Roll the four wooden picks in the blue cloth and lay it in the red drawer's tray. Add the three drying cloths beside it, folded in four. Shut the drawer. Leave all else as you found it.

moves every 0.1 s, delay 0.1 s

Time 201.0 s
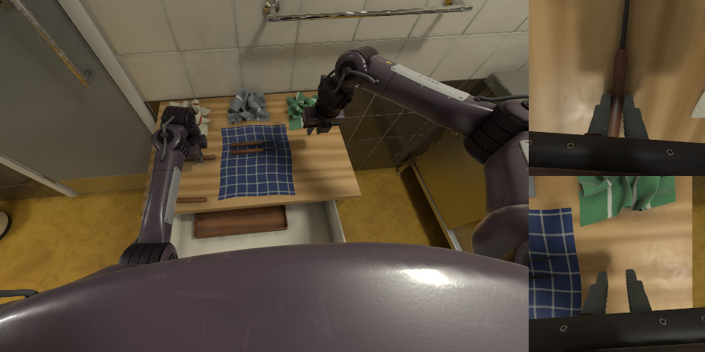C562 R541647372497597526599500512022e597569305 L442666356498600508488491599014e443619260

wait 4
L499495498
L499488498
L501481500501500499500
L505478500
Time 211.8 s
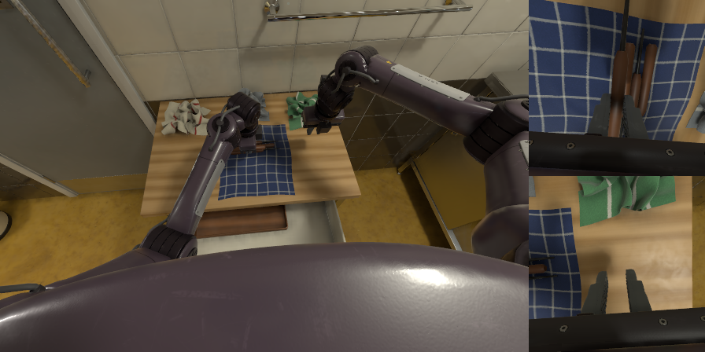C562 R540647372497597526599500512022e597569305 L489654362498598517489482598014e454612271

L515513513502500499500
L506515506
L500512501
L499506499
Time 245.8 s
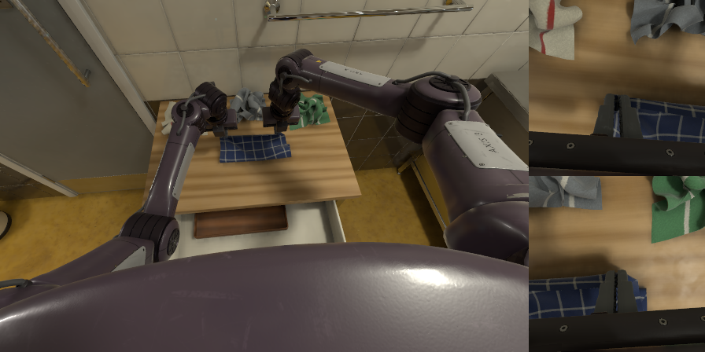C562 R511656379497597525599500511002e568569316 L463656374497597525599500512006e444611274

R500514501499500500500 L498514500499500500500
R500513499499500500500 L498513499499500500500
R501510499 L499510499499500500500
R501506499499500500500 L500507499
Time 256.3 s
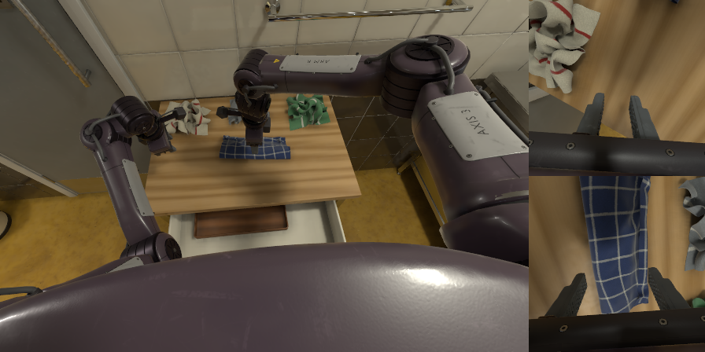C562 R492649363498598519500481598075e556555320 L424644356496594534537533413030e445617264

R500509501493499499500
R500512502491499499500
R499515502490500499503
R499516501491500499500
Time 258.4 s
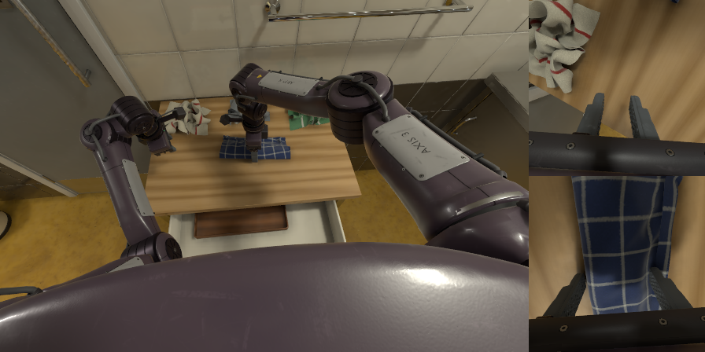C562 R491666365500600500498500600078e538566316 L425644356496594534537533413030e445617263

hold
hold
hold
hold
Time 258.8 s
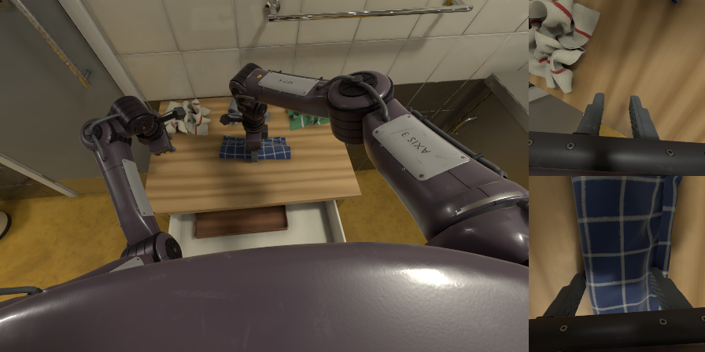C562 R491666365500600500498500600078e538566316 L425644356496594534537533413030e445617263

hold
hold
hold
hold
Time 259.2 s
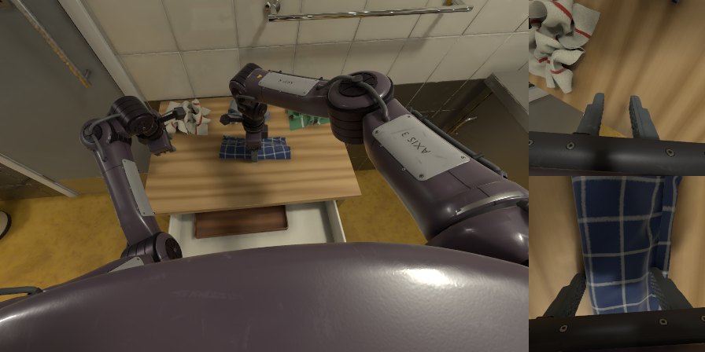C562 R491666365500600500498500600078e538566316 L425644356496594534537533413030e445617263

R502498498500500500496
hold
R501498498
hold
hold
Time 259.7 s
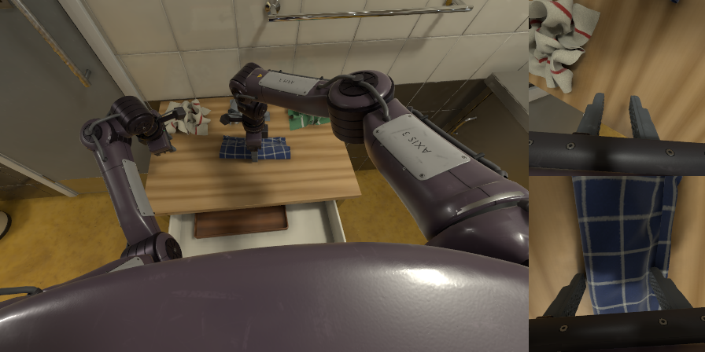C562 R491665365500600500498500600074e539566316 L425644356496594534537533413030e445617263

R501499498500500500496
hold
R502499498500500500496
hold
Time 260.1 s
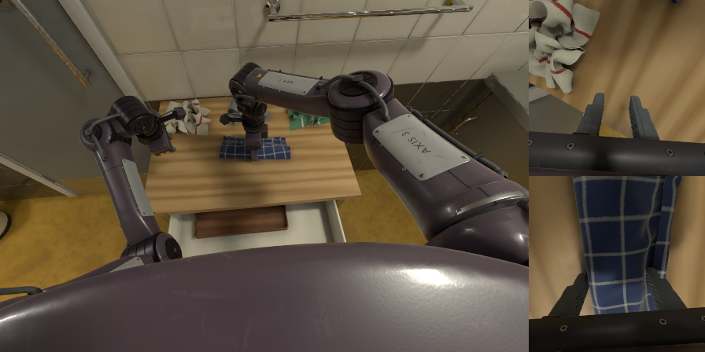C562 R491665365500600500498500600066e538566316 L425644356496594534537533413030e445617263

R501499498500500500496
hold
R501499498500500500496
hold
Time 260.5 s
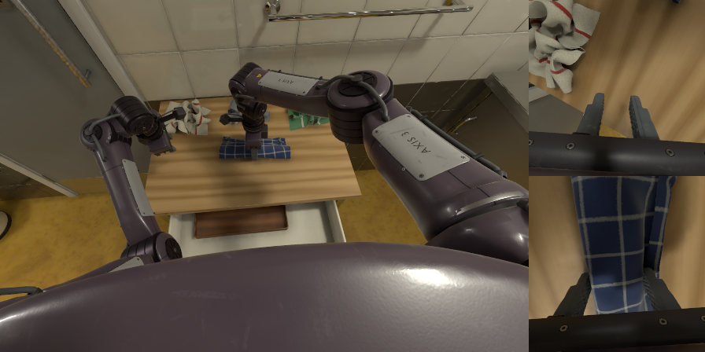C562 R491665365500600499498501600058e538566316 L425644356496594534537533413030e445617263

R502499499500500500496
hold
R501499498500500500496
hold
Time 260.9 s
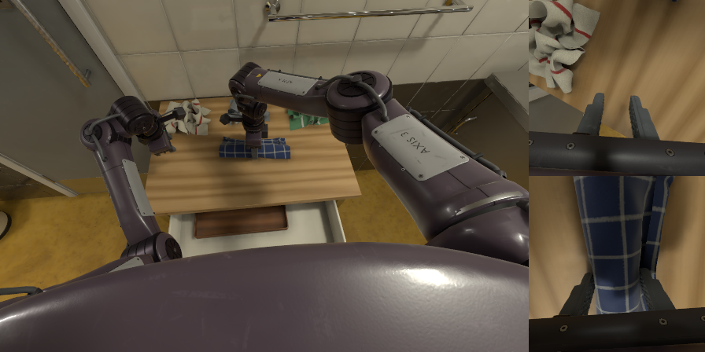C562 R491665365500600499498501600050e538566316 L425644356496594534537533413030e445617263

R501499498500500500496
hold
R502499498500500501496
R502499498
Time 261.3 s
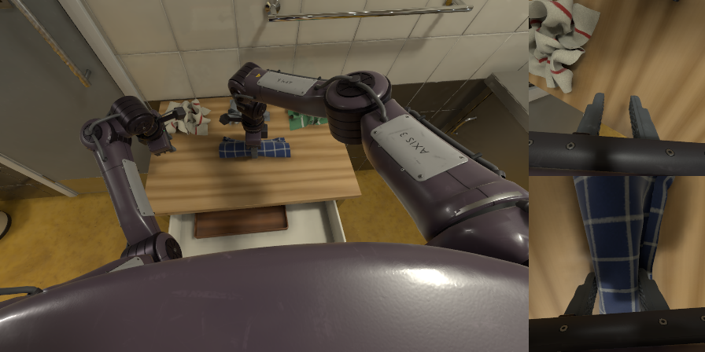C562 R491665365500600499498501600042e538566316 L425644356496594534537533413030e445617263

R502499498501501500496
R501499498
R501499498500500500496
hold
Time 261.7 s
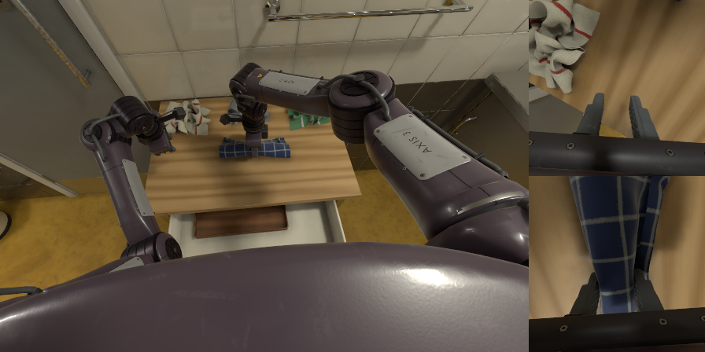C562 R491665365500600500498500600035e539566316 L425644356496594534537533413030e445617263

R501499498500500500496
hold
R502499498500500500496
hold
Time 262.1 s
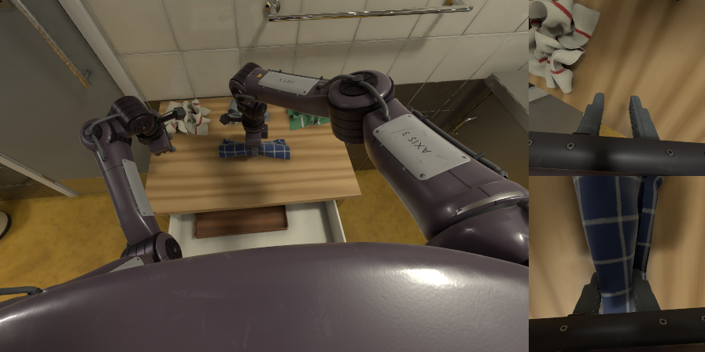C562 R491665365500600500498500600034e539566316 L425644356496594534537533413030e445617263

hold
hold
hold
hold
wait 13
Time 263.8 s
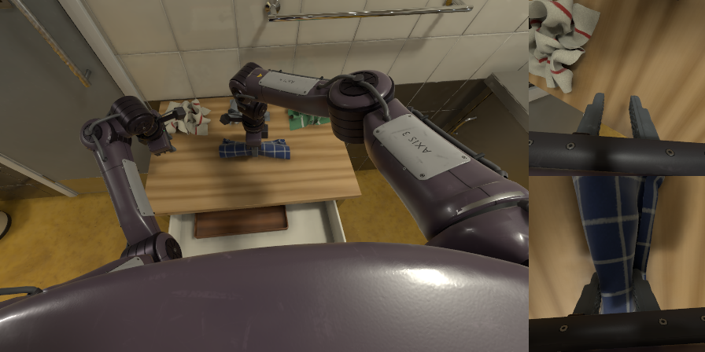C562 R491665365500600500498500600034e539566316 L425644356496594534537533413030e445617263

hold
R501494498501499500500
R501488498
R502480497502500501500
R502476495504499501496
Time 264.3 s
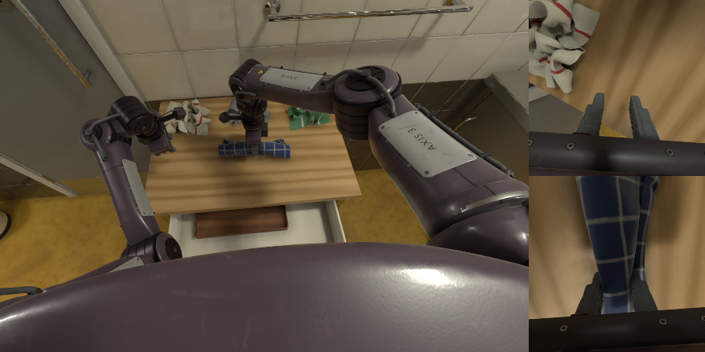C562 R491661364499600502497498600030e543563317 L425644356496594534537533413030e445617263

R501476488504499500500
R498480479504499500500e519487503
R496488473504499500496e518491501
R497495475503499500500e510497501
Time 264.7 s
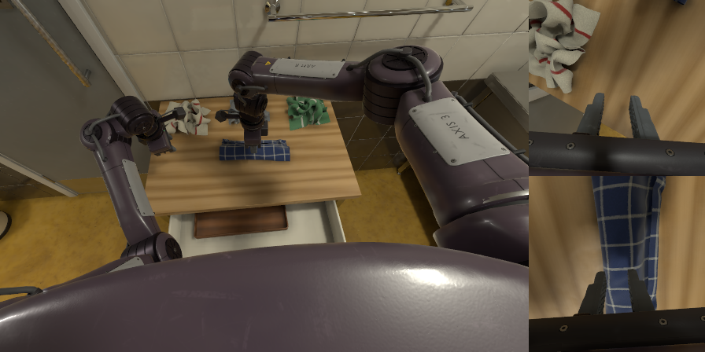C562 R490652357499600509496491600022e553557319 L425644356496594534537533413030e445617263

R499499486501499500496
hold
R500499500500500500496
hold
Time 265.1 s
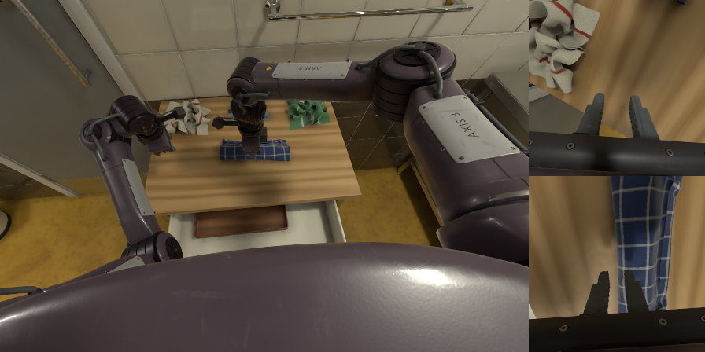C562 R490652354499600510495490599014e554557320 L425644356496594534537533413030e445617264

R501499498500500500496
hold
R501500499500500501497
hold
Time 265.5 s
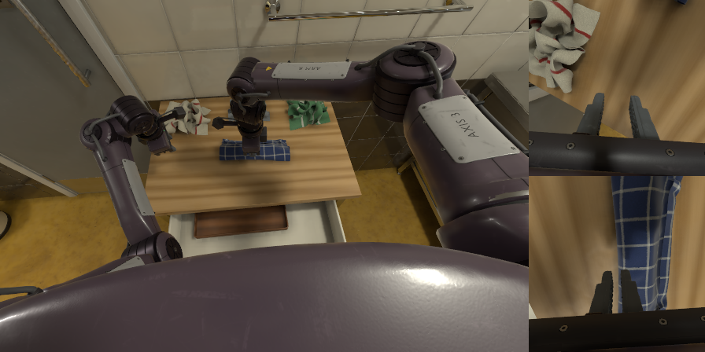C562 R490652354499600510495490599003e554557320 L425644356496594534537533413030e446617264

R501499499500500500497
hold
R501499499500500500540 L500499499500500500540
R503500500500500500540 L505500499499501500540
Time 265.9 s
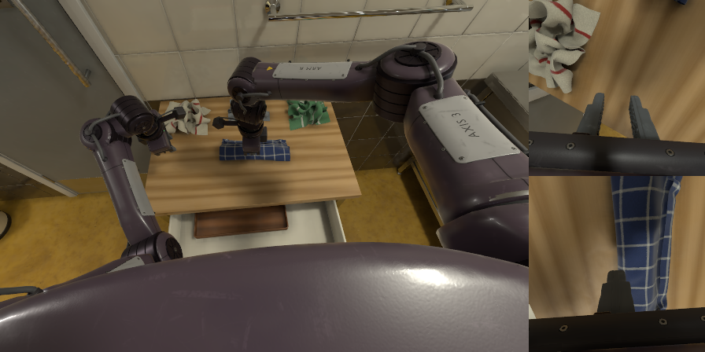C562 R490652353499600509495490599000e554557320 L425644356496594534537533413030e445617264

R508500501500500500540 L512501500498503500540
R514500502499501500540 L521503502496505501540e503498504
R519501504498501500540 L529506503493507501538e505496507
R523501506498501500540 L536508503492509501500e507493512
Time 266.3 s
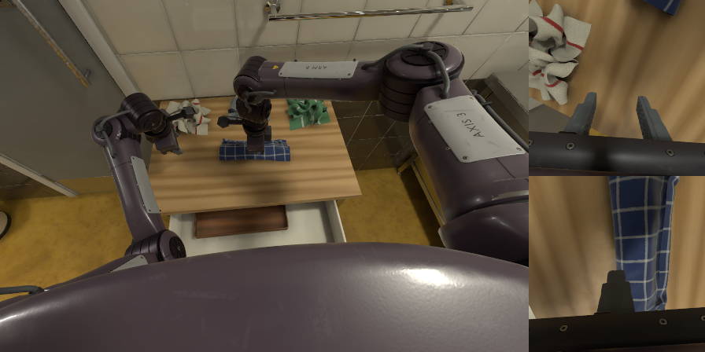C562 R495652355499600508496492600000e558557320 L433646357498596527530526408063e448616266

R526501507498501500540 L540508504491510501500e507491515
R526501506498501500540 L541509504491511501500e506490516
R526502506498501500540 L541508503491511501500
R525502506498501499537 L538508503491510501500
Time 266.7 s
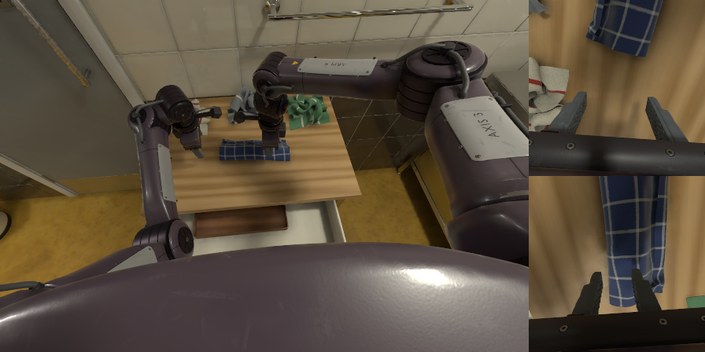C562 R506653358499600505497495600049e565556319 L451651359500599513514513402072e452612272

R523501505498501499500 L535507503492509501500
R518500504 L528506502494507500500
R513500502499500500500 L520504501495505500500
R507500500499500500500 L512501500497503500500
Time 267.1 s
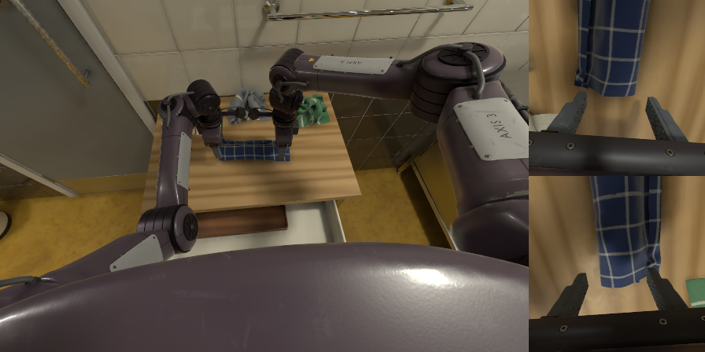C562 R514654361500600502498498600072e569556318 L463654361500600502503502400072e454608278

R503499500
L500499498
hold
hold
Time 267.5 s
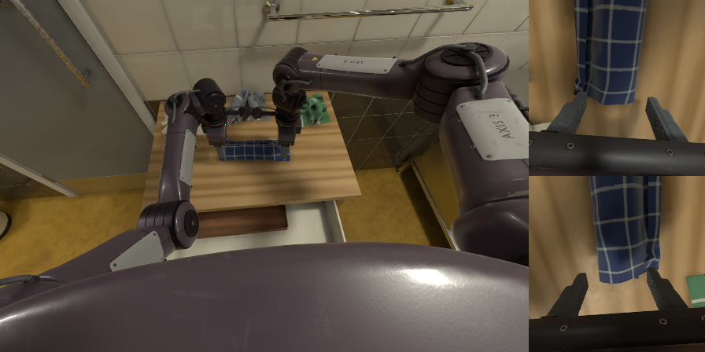C562 R515654361500600502498498600072e570556318 L465654361500600502502502400072e454607278

hold
hold
R498500499
hold
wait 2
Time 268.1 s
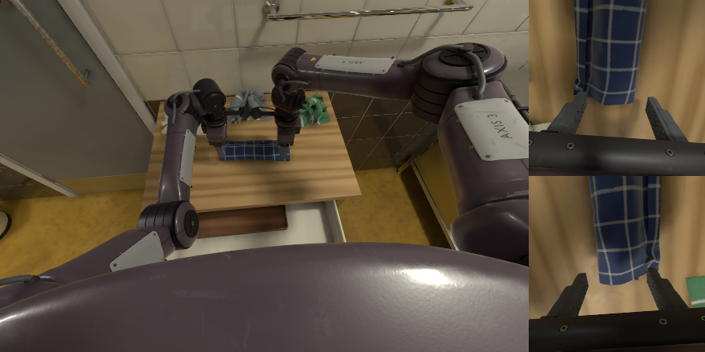C562 R515654361500600502498498600072e569556318 L465654361500600502502502400072e454607278

R500503499500500500492 L501503499500501500492
R501508499 L501508499
R501512499 L500513499
R500514499499501500500 L499515499499500500500
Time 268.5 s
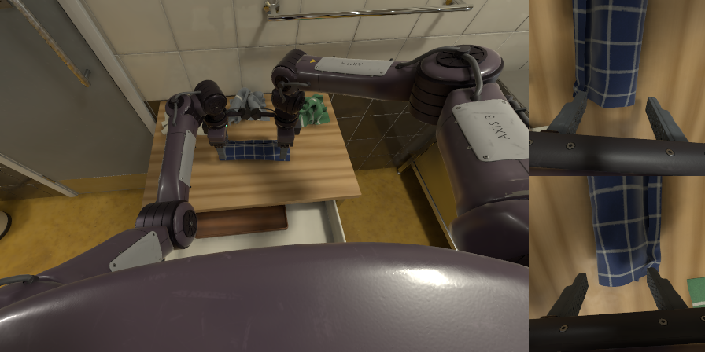C562 R515657361500600502498498600065e568558318 L465657361500600502501502400072e451607278

R499515499 L500515499
R500515498 L500514499
R501513498 L500512498
R501509499500500500500 L501509498500500500500
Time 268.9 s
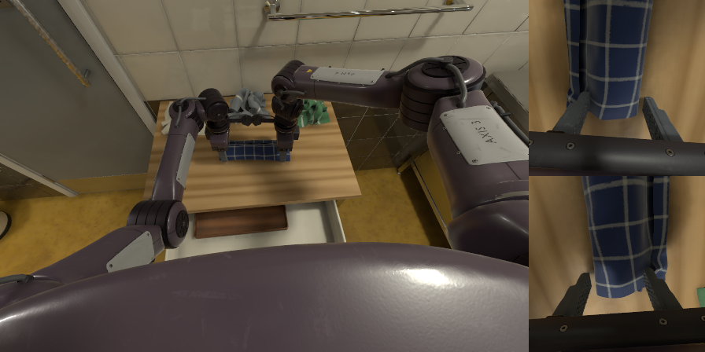C562 R515664361500600501499499600064e566562318 L465664361500600500501500400064e448607279

R500504499 L500504499
hold
L500499498
hold
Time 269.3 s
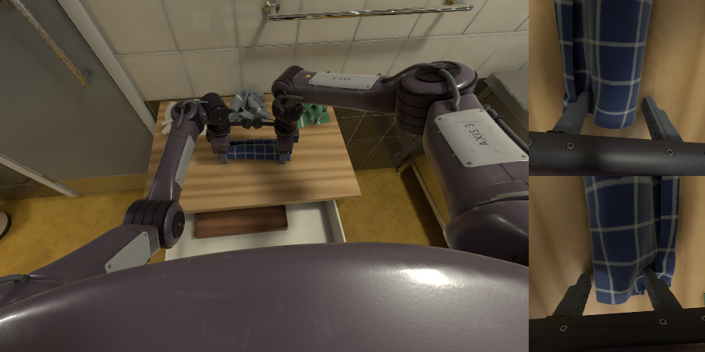C562 R515666361500600500499500600064e566563318 L465666361500600500501500400064e447607279

hold
L500499499
R500499499500500500460 L500499499500500500460
R500500499500500500460 L499499499500500500460
